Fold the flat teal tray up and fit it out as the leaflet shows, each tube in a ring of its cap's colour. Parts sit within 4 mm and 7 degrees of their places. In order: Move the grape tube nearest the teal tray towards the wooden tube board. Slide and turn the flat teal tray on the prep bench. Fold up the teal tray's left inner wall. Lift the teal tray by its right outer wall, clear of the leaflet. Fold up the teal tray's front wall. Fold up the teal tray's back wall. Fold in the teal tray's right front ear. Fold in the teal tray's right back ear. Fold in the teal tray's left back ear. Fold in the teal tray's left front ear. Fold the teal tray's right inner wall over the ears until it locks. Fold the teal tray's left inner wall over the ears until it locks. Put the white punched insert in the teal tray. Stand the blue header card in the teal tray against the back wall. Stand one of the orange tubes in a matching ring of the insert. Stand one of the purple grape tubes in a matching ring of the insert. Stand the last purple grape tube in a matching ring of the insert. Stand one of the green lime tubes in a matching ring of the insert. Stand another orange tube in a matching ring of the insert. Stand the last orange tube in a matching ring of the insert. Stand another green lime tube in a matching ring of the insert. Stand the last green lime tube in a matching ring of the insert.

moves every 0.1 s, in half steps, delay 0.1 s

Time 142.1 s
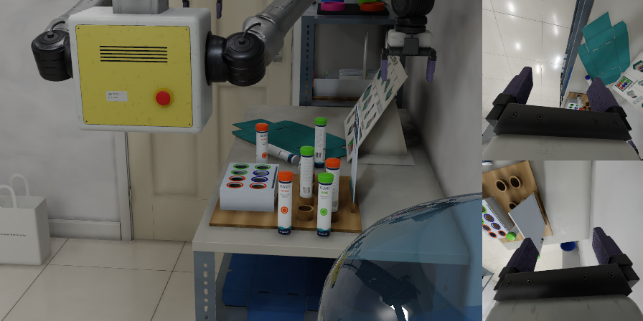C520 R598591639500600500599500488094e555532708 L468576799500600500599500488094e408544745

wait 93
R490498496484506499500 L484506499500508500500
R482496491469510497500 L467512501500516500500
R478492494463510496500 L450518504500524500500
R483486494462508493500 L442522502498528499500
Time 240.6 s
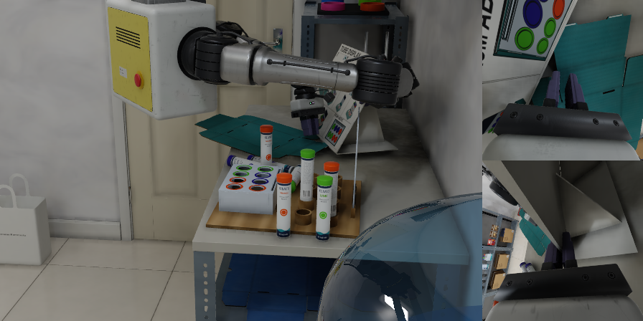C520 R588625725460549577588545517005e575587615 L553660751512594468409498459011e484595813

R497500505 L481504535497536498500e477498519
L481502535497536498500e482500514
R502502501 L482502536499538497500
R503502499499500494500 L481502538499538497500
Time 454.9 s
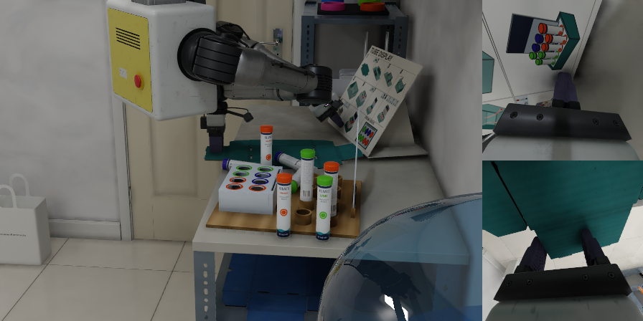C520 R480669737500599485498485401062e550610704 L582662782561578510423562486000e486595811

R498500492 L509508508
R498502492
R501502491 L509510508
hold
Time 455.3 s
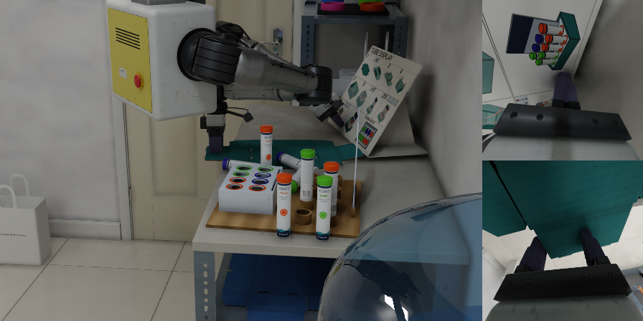C520 R480669737500599485498485401062e551610704 L582662782561578510423562486000e486595811

R498500492
hold
hold
hold
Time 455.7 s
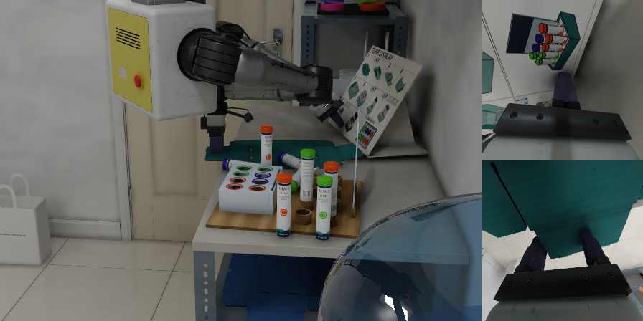C520 R480669736500599485498485401062e551610704 L582662782561578510423562486000e486595811

hold
hold
hold
hold
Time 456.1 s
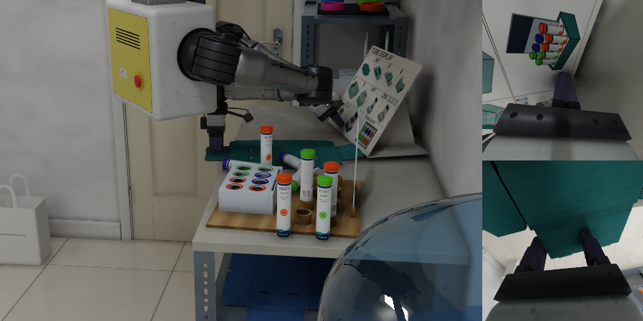C520 R480669736500599485498485401062e551610704 L582662782562578510423562486000e486595811

hold
hold
hold
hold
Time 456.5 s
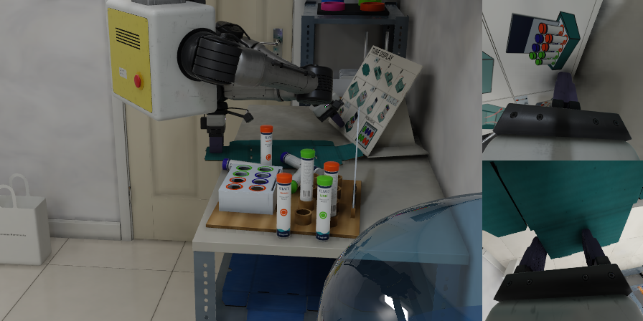C520 R480669736500599485498485401062e551610704 L582662782561578510423562486000e486595811

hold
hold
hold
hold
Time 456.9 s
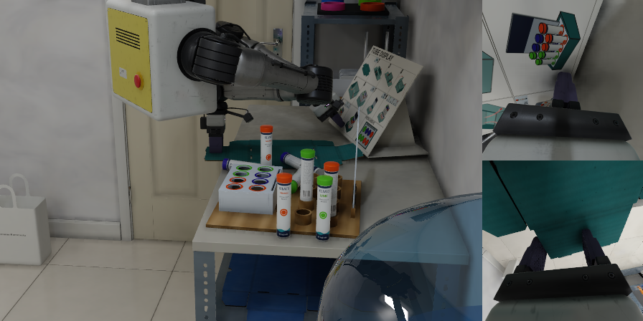C520 R480669736500599485498485401062e551610704 L582662782561578510423562486000e486595811

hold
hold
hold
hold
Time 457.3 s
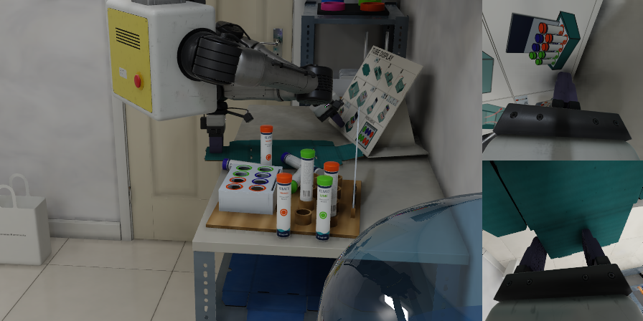C520 R480669736500599485498485401062e551610704 L582662782562578510423562486000e486595811

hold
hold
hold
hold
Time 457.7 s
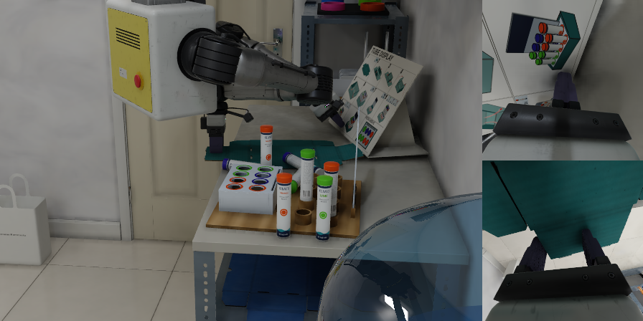C520 R480669736500599485498485401062e551610704 L582662781561578510423562486000e486595811

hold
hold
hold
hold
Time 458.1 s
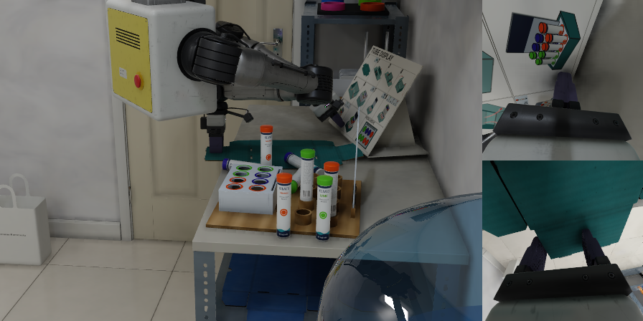C520 R480669736500599485498485401062e551610704 L582662782562578510423562486000e486595811

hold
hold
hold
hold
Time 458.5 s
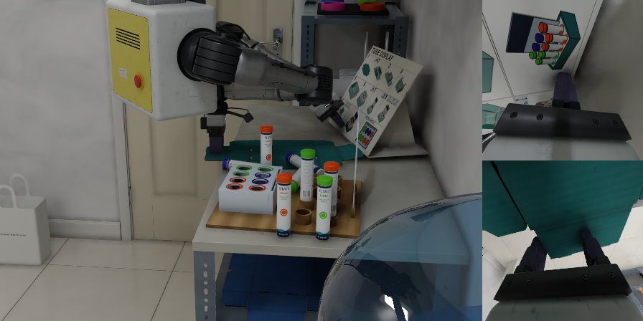C520 R480669736500599485498485401062e551610704 L582662782562578510423562486000e486595811

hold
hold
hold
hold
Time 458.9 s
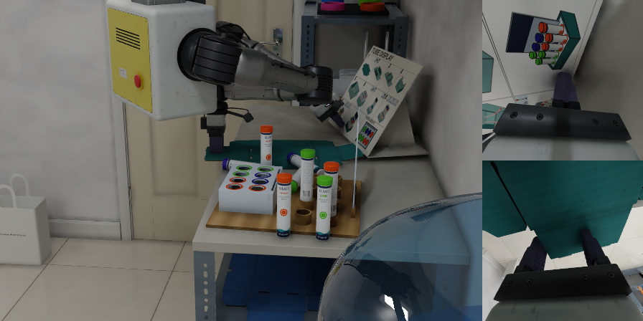C520 R480669736500599485498485401062e551610704 L582662781561578510423562486000e486595811

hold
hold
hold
L506510509
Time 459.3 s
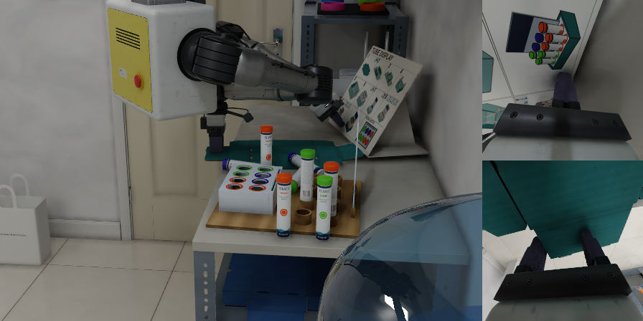C520 R480669736500599485498485401062e551610704 L582662782562578510423562486000e486595811

L506510509
L508510510
L510510511
R500500493 L512510515
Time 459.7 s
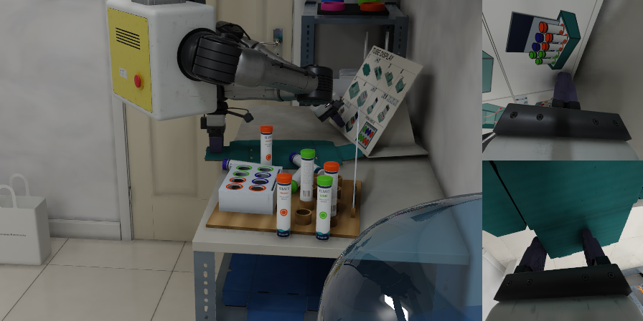C520 R480669736500599485498485401062e551610704 L583662782562578510423562486000e487595811

hold
hold
L509510508502496501500
hold
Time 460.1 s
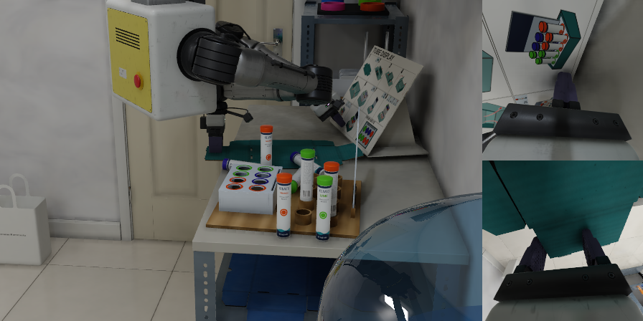C520 R480669737499599484499484401063e551610704 L583662782562578510423562486000e487595811

hold
hold
hold
hold
